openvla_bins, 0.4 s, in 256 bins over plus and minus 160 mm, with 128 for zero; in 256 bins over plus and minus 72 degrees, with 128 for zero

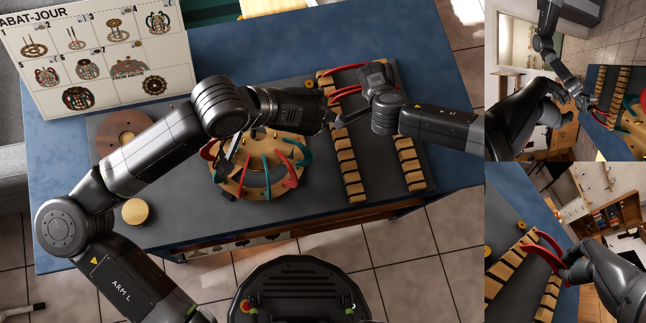R 315 -182 1134, 30 5 95, -25 -96 13, 0, tips 15 39 124, 24 54 125, 6 54 125, -10 42 56, -22 41 51. L 119 -91 831, 29 -29 91, -93 -30 21, 20, tips 15 -29 124, 24 -64 126, 7 -64 125, -10 -40 66, -21 -39 59. Base. Camera 1165, -1 -27 -96

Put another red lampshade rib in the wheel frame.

94 127 70 116 110 105 1 128 128 128 128 128 128 128 128 128 127 129 128 128 129 127 128 128 128 128 128 128 54 128 128 128 128 128 128 128 128 128 128 128 128 128 128 128 128 128 128
